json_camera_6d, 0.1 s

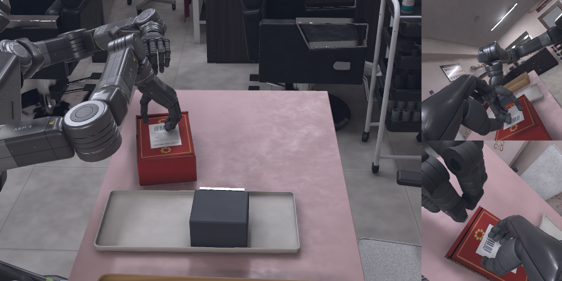R -140 -53 1596, -22 79 57, 97 12 21, 41, tips 15 20 125, 21 76 126, 4 75 126, -12 75 122, -27 77 109. L -157 -176 1637, 11 96 -26, -7 27 96, 42, tips 15 -18 125, 21 -75 125, 4 -75 125, -12 -76 122, -28 -78 110. Base. Camera 908, -3 -84 -54
{"right": {"position": [-0.140, -0.053, 1.596], "rotation": [-0.095, -0.604, 0.791, 0.971, 0.120, 0.208], "gripper": 0.041, "thumb": [0.015, 0.020, 0.125], "index": [0.021, 0.076, 0.126], "middle": [0.004, 0.075, 0.126], "ring": [-0.012, 0.075, 0.122], "little": [-0.027, 0.077, 0.109]}, "left": {"position": [-0.157, -0.176, 1.637], "rotation": [-0.991, 0.089, -0.099, -0.071, 0.269, 0.961], "gripper": 0.042, "thumb": [0.015, -0.018, 0.125], "index": [0.021, -0.075, 0.125], "middle": [0.004, -0.075, 0.125], "ring": [-0.012, -0.076, 0.122], "little": [-0.028, -0.078, 0.110]}, "base": [0.000, 0.000, 0.000]}

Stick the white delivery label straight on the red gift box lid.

{"right": {"position": [-0.141, -0.068, 1.573], "rotation": [-0.096, -0.604, 0.791, 0.970, 0.123, 0.211], "gripper": 0.066, "thumb": [0.015, 0.010, 0.125], "index": [0.021, 0.089, 0.125], "middle": [0.004, 0.092, 0.125], "ring": [-0.012, 0.085, 0.122], "little": [-0.027, 0.087, 0.109]}, "left": {"position": [-0.157, -0.176, 1.637], "rotation": [-0.991, 0.090, -0.098, -0.071, 0.269, 0.961], "gripper": 0.042, "thumb": [0.015, -0.019, 0.125], "index": [0.021, -0.075, 0.125], "middle": [0.004, -0.075, 0.125], "ring": [-0.012, -0.076, 0.122], "little": [-0.028, -0.078, 0.110]}, "base": [0.000, 0.000, 0.000]}
